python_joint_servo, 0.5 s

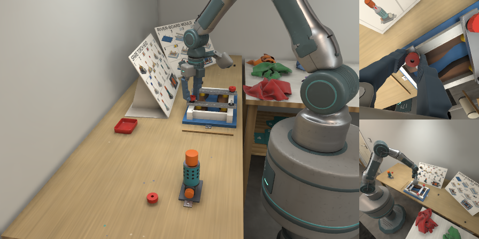R joints 38 32 108 0 40 -168, 441 -321 82, 0 0 -100, -77 -64 0, 30. Torso joints 165. Base. Camera 355 831 598, 12 -87 -48, -99 -13 0
arm.servo_j([0.663, 0.557, 1.889, -0.002, 0.692, -2.927])
arm.gripper.move(0.030)
torso.move(0.165)
base.move(0.000, 0.000, 0.000)

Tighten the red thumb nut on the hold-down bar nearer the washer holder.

arm.servo_j([0.650, 0.545, 1.915, -0.012, 0.680, -2.242])
arm.gripper.move(0.000)
